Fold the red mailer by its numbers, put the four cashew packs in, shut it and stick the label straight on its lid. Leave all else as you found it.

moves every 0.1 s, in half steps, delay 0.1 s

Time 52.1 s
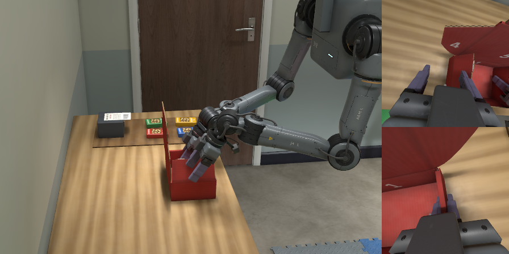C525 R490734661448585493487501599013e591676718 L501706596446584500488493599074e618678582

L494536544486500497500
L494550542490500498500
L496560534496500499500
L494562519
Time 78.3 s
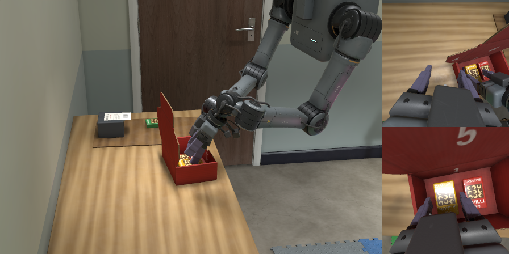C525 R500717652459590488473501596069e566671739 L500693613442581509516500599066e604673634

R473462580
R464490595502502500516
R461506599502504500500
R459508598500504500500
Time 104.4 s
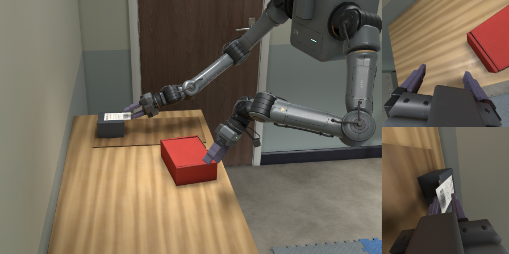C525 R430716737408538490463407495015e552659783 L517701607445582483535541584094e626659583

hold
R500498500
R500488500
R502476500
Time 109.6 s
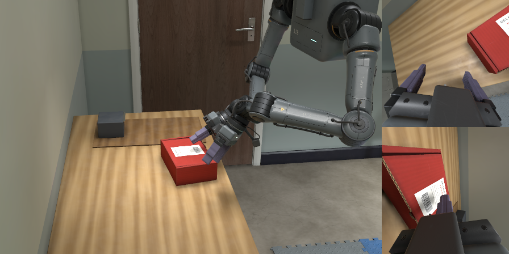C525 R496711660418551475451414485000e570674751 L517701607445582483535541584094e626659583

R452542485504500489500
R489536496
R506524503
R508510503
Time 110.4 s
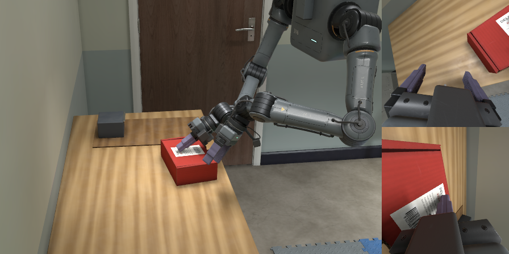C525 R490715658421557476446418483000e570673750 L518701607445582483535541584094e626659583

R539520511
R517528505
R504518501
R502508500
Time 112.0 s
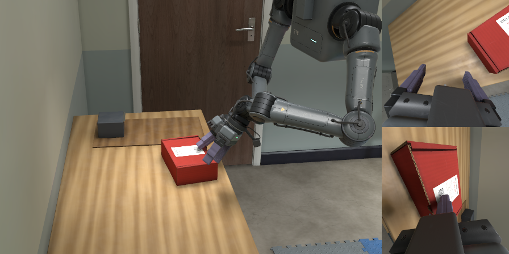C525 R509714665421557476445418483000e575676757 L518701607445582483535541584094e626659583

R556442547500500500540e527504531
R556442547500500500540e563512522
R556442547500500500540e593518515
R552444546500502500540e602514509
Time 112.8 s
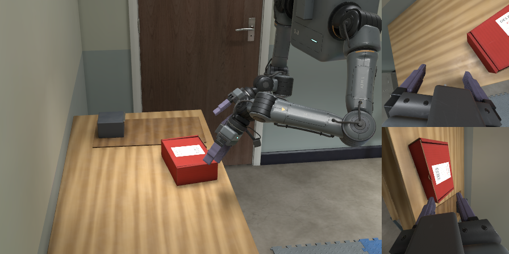C525 R527695680422557476445418483068e596679764 L518701607445582483535541584094e626659583

hold
hold
hold
hold
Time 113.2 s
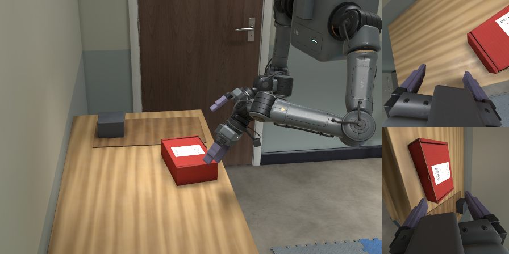C525 R527695680422557476445418483094e596679764 L518701607445582483535541584094e626659583

hold
hold
hold
hold
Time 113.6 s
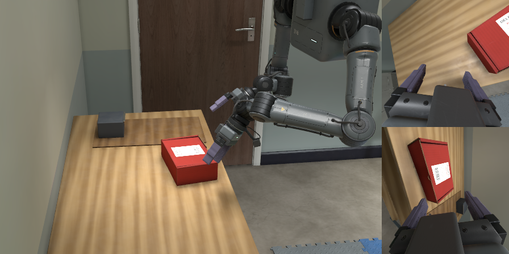C525 R527695680422557476445418483094e596679764 L518701607445582483535541584094e626659583

hold
hold
hold
hold
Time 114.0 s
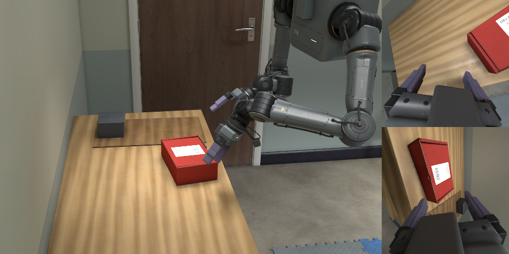C525 R527695680422557476445418483094e596679764 L518701607445582483535541584094e626659583

done
